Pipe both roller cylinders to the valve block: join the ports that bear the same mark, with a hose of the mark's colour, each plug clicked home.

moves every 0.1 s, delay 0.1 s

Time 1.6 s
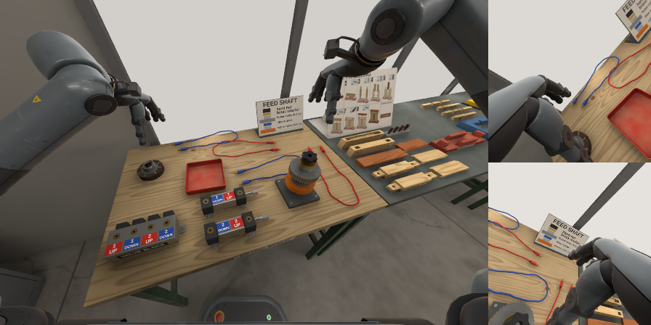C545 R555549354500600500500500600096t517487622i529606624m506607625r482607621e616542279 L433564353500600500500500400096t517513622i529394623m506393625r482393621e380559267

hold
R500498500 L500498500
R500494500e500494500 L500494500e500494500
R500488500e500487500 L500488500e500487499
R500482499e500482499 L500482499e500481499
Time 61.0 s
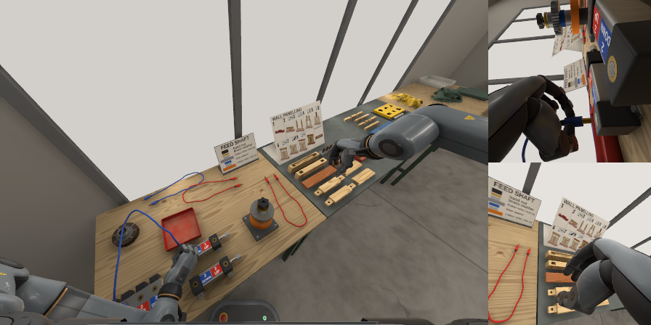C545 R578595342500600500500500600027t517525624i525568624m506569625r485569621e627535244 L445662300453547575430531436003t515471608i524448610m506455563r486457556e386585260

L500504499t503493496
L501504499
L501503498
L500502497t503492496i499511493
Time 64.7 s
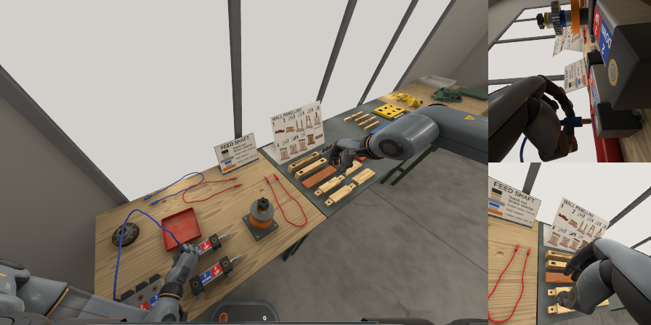C545 R578595342500600500500500600027t517525624i525568624m506569625r485569621e627535244 L445662300453546575430531436002t514470608i524448611m506455563r486457556e386585259

L500504499
L500504499
L500504499
L501503498
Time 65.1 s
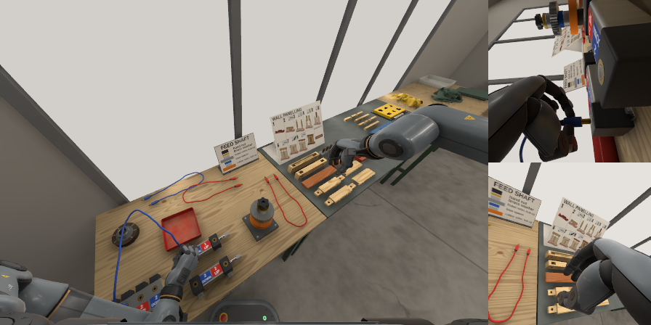C545 R578595342500600500500500600027t517525624i525568624m506569625r485569621e627535244 L445663300453546575430531436002t514470608i524448611m506455563r486457556e387586259

L501503497499500500500t503491496i499511492
L500503497t504490496i499512492
L499503497t504488495i499514491
Lt505487494i499515489
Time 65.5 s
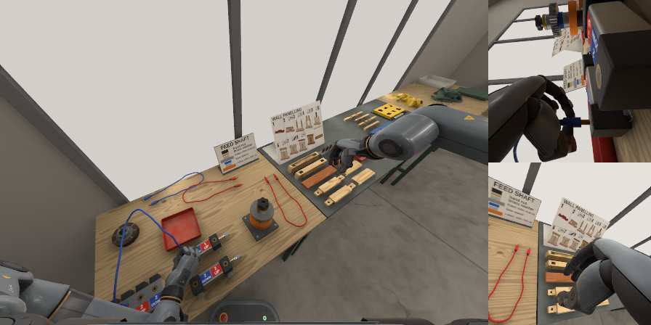C545 R578595342500600500500500600027t517525624i525568624m506569625r485569621e627535244 L446664299453546575430531436002t513470608i524448611m506455563r486457556e387587259

L500503498t505486494i499516489
L500503498i499517488
L500503497t507485494
L499504498t507485493
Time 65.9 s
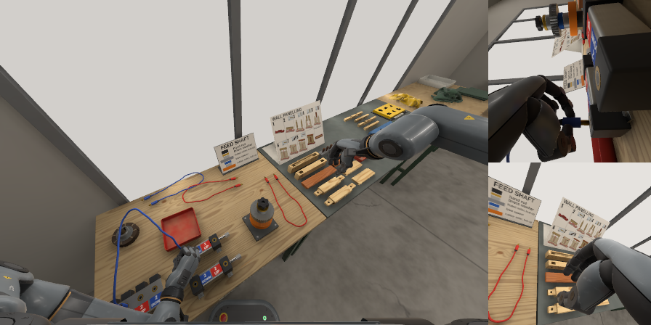C545 R578595342500600500500500600027t517525624i525568624m506569625r485569621e627535244 L446664299453546575430531436002t512470608i524448611m506455563r486457556e387587259

L499505499
L500500500500500500500
hold
hold
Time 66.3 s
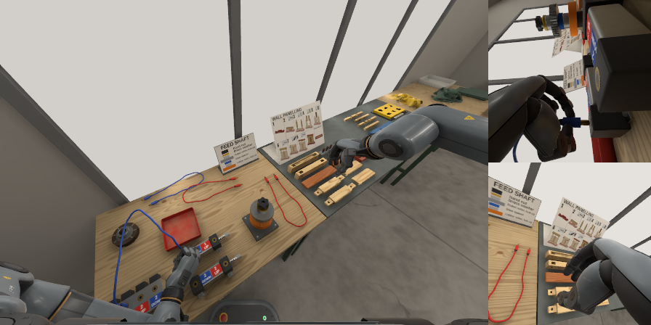C545 R578595342500600500500500600027t517525624i525568624m506569625r485569621e627535244 L446664299453546575430532436001t513470608i524448611m506455563r486457556e387587259

hold
hold
hold
Lt506488495i499513490
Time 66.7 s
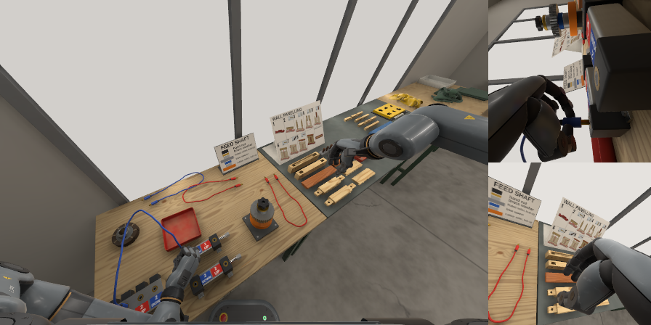C545 R578595342500600500500500600027t517525624i525568624m506569625r485569621e627535244 L446664298453546575430532436002t513470608i524448611m506455563r486457556e387587258

Lt505493497i499510493
hold
hold
hold
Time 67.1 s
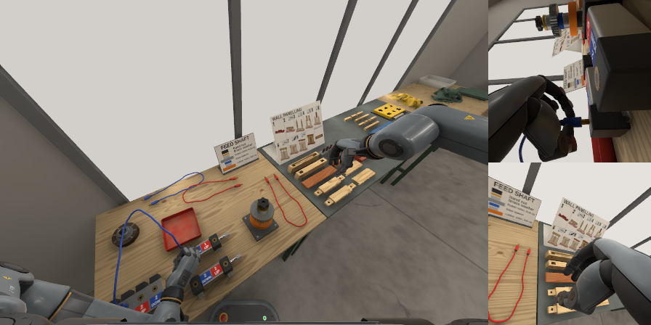C545 R578595342500600500500500600027t517525624i525568624m506569625r485569621e627535244 L446664298453546575430532436002t514470608i524448611m506455563r486457556e387587258

L500499500
L500496500
L500494500
L500494500
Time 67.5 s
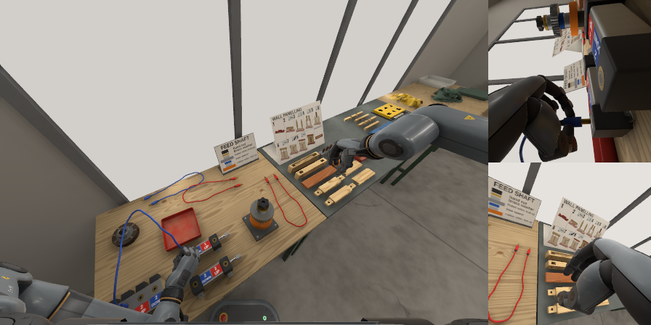C545 R578595342500600500500500600027t517525624i525568624m506569625r485569621e627535244 L446663298453546575430532436002t514470608i524448611m506455563r486457556e387587258

L500496501
L500498501
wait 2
L500500499
L499502498
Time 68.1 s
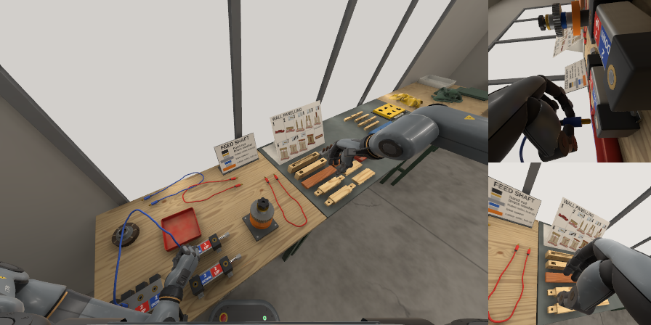C545 R578595342500600500500500600027t517525624i525568624m506569625r485569621e627535244 L446661299453546575430532436002t514470608i524448611m506455563r486457556e386586258

L499504498
L500505499
L500504500
L500504500
